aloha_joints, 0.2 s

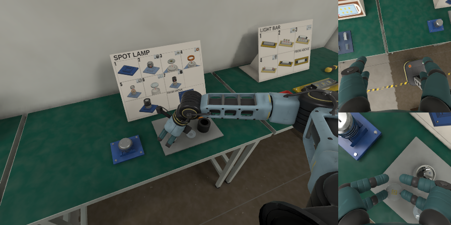R joints 70 58 -89 111 -112 58 -74, 490 -178 39, 28 24 -93, 65 -76 0, 17, tips 19 -17 108, 19 16 108, -19 20 110, -19 -21 110. L joints 64 136 -41 134 -52 73 -95, 301 392 322, 40 -12 -91, -23 -97 3, 112, tips 19 66 131, 19 -66 131, -19 -66 131, -19 66 131. Torso joints 679. Base. Head -23 46. Camera 126 -31 580, 64 -27 -72, -39 -92 0
[1.123, 2.380, -0.712, 2.345, -0.901, 1.274, -1.654, 1.00, 0.019, 0.066, 0.131, 0.019, -0.066, 0.131, -0.019, -0.066, 0.131, -0.019, 0.066, 0.131, 1.217, 1.016, -1.545, 1.929, -1.950, 1.012, -1.299, 0.15, 0.019, -0.017, 0.108, 0.019, 0.016, 0.108, -0.019, 0.020, 0.110, -0.019, -0.021, 0.110, 0.679, 0.000, 0.000, 0.000, -0.400, 0.802]

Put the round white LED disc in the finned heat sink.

[1.121, 2.379, -0.712, 2.344, -0.901, 1.273, -1.653, 1.00, 0.019, 0.066, 0.131, 0.019, -0.066, 0.131, -0.019, -0.066, 0.131, -0.019, 0.066, 0.131, 1.261, 0.977, -1.513, 1.970, -1.971, 1.109, -1.125, 0.15, 0.019, -0.017, 0.109, 0.019, 0.015, 0.107, -0.019, 0.016, 0.107, -0.019, -0.017, 0.107, 0.679, 0.000, 0.000, 0.000, -0.400, 0.802]
